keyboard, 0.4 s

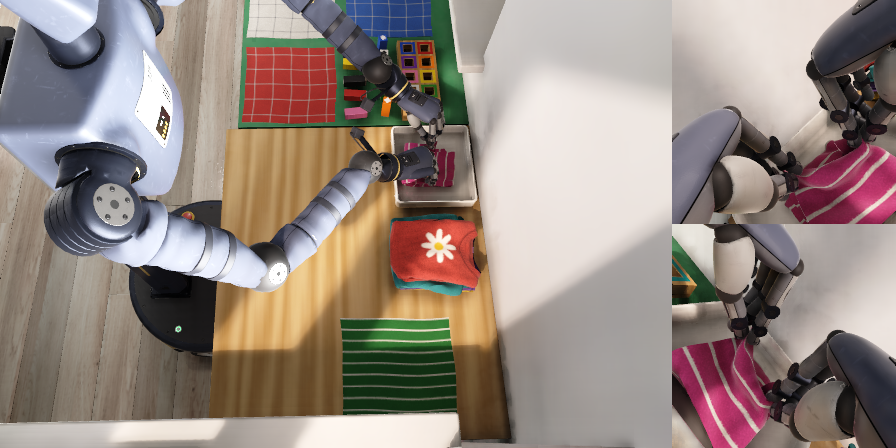R 219 1156 602, 33 94 7, 85 -33 40, 0, tips 13 43 124, 22 52 126, 5 47 123, -13 47 122, -28 49 109. L 241 1150 685, 29 90 -32, -81 41 41, 0, tips 15 -46 124, 24 -56 127, 4 -40 122, -12 -47 122, -28 -49 109. Base. Camera 1985, 1 93 37, 100 -1 0

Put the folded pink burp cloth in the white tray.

R> d19 f27 w1 e2 L> d23 f30 e2
